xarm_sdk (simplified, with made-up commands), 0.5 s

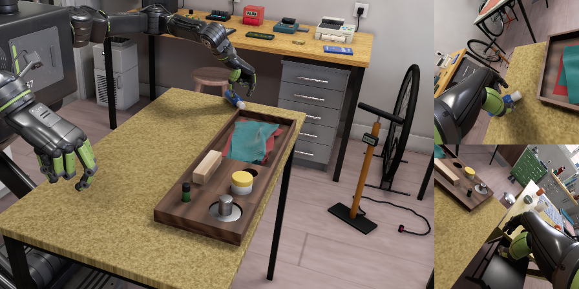R 430 -325 176, 0 0 -100, 99 16 0, 35, tips 15 22 124, 24 72 125, 7 72 125, -10 40 66, -21 39 60. L 496 460 59, 0 0 -100, -73 -68 0, 25, tips 15 -19 125, 15 -74 126, 6 -44 74, -10 -40 66, -21 -40 60. Base. Camera 846 -784 574, -28 83 -48, 94 35 5
right.set_servo_cartesian([429.6, -324.7, 176.2, 179.9, 0.2, 99.3])
right.set_gripper_position(314)
right.move_thumb(15.1, 21.7, 123.9)
right.move_index(23.6, 72.1, 125.3)
right.move_middle(6.6, 72.2, 125.1)
right.move_ring(-9.6, 40.3, 65.6)
right.move_little(-21.5, 38.8, 59.6)
left.set_servo_cartesian([496.4, 460.4, 58.7, -180.0, 0.0, -47.2])
left.set_gripper_position(218)
left.move_thumb(15.2, -19.5, 124.7)
left.move_index(15.1, -74.2, 125.5)
left.move_middle(6.4, -43.8, 74.2)
left.move_ring(-9.6, -39.8, 66.1)
left.move_little(-21.3, -39.5, 60.0)
base.move(0.0, 0.0, 0.0)

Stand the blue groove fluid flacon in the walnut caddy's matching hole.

right.set_servo_cartesian([429.5, -324.6, 176.3, 179.9, 0.1, 99.3])
right.set_gripper_position(319)
right.move_thumb(15.2, 21.6, 123.9)
right.move_index(23.6, 72.0, 125.3)
right.move_ring(-9.7, 40.3, 64.8)
right.move_little(-21.3, 38.7, 59.6)
left.set_servo_cartesian([497.4, 458.5, 25.5, -180.0, 0.0, -47.3])
left.set_gripper_position(219)
left.move_thumb(15.2, -19.0, 124.0)
left.move_index(15.3, -73.7, 124.9)
left.move_middle(5.6, -43.9, 74.0)
left.move_ring(-9.7, -40.3, 66.1)
left.move_little(-21.1, -39.5, 60.1)
